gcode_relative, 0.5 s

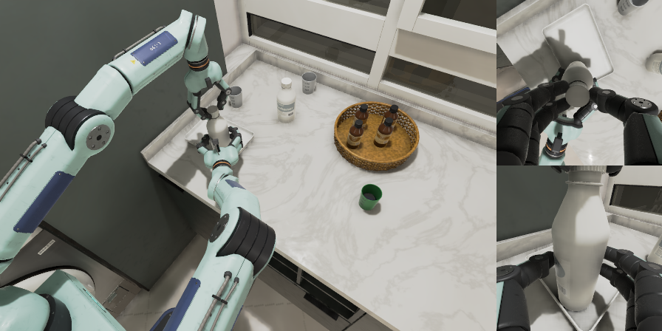R 799 245 103, 68 68 -27, 71 -71 1, 66, tips 0 -47 176, 15 43 178, -15 42 178. L 807 253 231, 3 0 -100, 92 -39 3, 28, tips 0 26 176, 15 -24 177, -15 -25 178. Camera 336 -329 934, 41 40 -82, 60 -80 -10

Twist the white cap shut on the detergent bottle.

T1 G91 G1 X0.0 Y0.0 Z0.0 A0.0 B0.0 C0.0 S51.8
T2 G91 G1 X-0.2 Y-0.3 Z-1.4 A0.0 B0.0 C0.0 S13.0
